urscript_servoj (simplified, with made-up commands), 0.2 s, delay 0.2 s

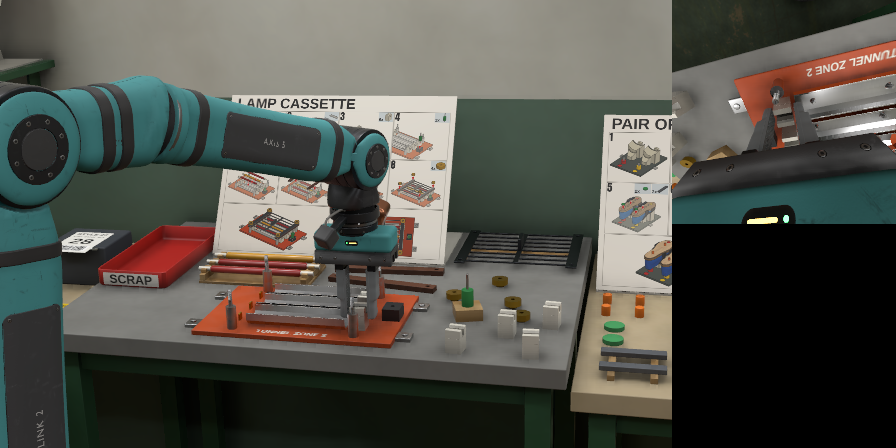R joints 7 -1 108 0 72 -25, 634 -69 37, 0 0 -100, -31 95 0, 28. Camera -598 -880 598, 79 54 -28, 55 -83 -4
servoj([0.1191, -0.0142, 1.8915, -0.0021, 1.2570, -0.4333])
rq_move(190)

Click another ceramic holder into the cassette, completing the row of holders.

servoj([0.1342, -0.0566, 1.8310, -0.0020, 1.3613, -0.4262])
